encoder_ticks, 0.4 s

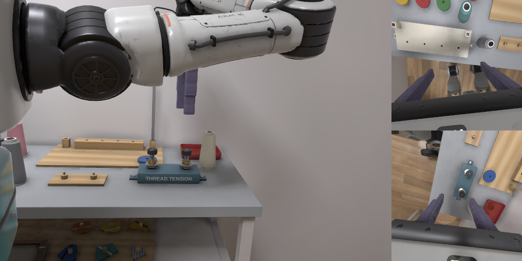R joints 31 102 -10 112 -72 106 117, 312 -465 203, 0 0 -100, 99 -12 0, 70. L joints 112 24 -86 106 -67 97 -96, 369 53 208, 0 0 -100, 0 -100 0, 128. Torso joints 290. Base. Camera -343 -218 316, 89 -38 -24, -38 -92 6
2398,3206,1933,3321,1226,3249,3376,70,3320,2317,1071,3251,1285,3147,958,128,290,0,0,2048

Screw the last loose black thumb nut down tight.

2521,3298,1817,3444,1308,3194,3144,70,3320,2315,1070,3250,1284,3147,958,128,290,0,0,2048
